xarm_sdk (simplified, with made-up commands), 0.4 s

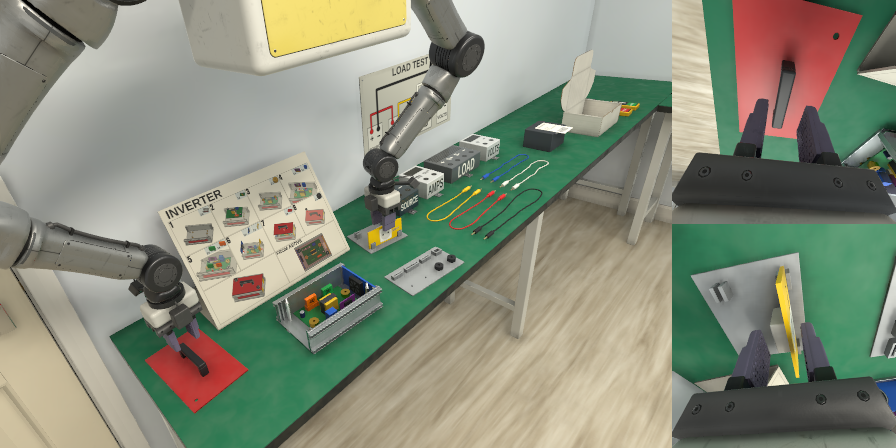R 152 -316 65, 0 0 -100, -99 16 0, 36. L 164 285 80, -1 0 -100, 7 -100 0, 34. Base. Camera -550 444 694, 66 -55 -52, -68 -72 -10
right.set_servo_cartesian([151.9, -316.4, 64.8, -180.0, -0.2, -99.3])
right.set_gripper_position(324)
left.set_servo_cartesian([164.3, 285.3, 80.0, -180.0, 0.4, 3.9])
left.set_gripper_position(304)
base.move(0.0, 0.0, 0.0)

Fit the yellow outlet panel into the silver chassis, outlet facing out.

right.set_servo_cartesian([152.0, -314.8, 47.5, -180.0, 0.0, -99.3])
right.set_gripper_position(17)
left.set_servo_cartesian([164.2, 285.4, 80.0, -180.0, 0.4, 3.9])
base.move(0.0, 0.1, 0.0)
